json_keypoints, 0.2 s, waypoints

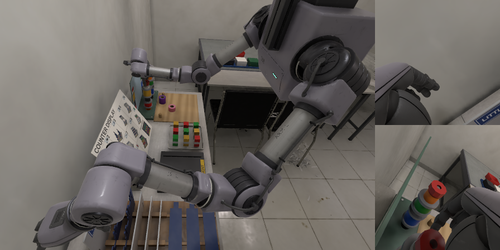R 582 -410 1042, 0 -1 -100, -23 -97 1, 22, tips 14 20 124, 23 70 125, 5 45 63, -12 43 56, -28 40 51. L 615 441 1146, 0 -2 -100, -100 1 0, 96, tips 15 12 123, 26 -105 124, 5 -106 125, -16 -106 122, -40 -102 103. Base. Camera 402 605 1633, -7 -73 -68, -100 3 7
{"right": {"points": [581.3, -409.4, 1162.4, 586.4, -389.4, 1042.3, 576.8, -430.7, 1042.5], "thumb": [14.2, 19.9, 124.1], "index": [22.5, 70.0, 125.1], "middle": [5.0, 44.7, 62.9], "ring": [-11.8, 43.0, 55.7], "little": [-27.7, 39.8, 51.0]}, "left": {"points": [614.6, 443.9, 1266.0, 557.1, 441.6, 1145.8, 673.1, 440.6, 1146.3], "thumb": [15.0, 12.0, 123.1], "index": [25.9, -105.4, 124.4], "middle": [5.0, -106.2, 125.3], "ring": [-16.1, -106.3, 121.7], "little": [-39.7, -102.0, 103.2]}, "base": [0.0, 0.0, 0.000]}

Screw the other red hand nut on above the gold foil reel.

{"right": {"points": [579.0, -403.6, 1162.0, 583.2, -383.3, 1041.8, 575.2, -425.2, 1042.1], "thumb": [13.4, 19.3, 124.1], "index": [22.5, 71.1, 125.2], "middle": [5.0, 44.2, 63.5], "ring": [-11.7, 42.9, 55.7], "little": [-27.7, 39.1, 51.0]}, "left": {"points": [614.5, 444.0, 1265.8, 556.9, 441.7, 1145.7, 672.9, 440.8, 1146.1]}, "base": [0.0, 0.2, 0.001]}
